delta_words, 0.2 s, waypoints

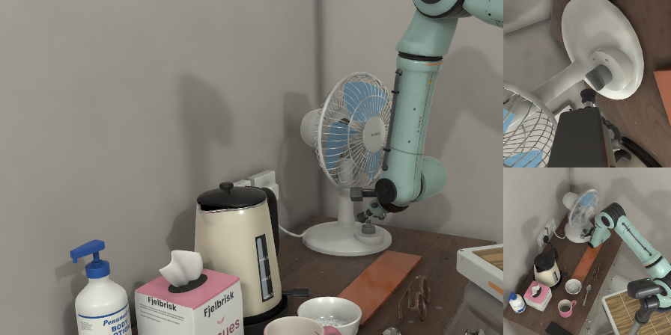R 230 381 1135, -47 60 65, 28 79 -54, 40. Camera 454, -1 22 98, 100 5 0

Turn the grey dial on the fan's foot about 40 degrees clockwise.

R right 4 up 2 away 4 tipaway 4 cw 20 tipright 7
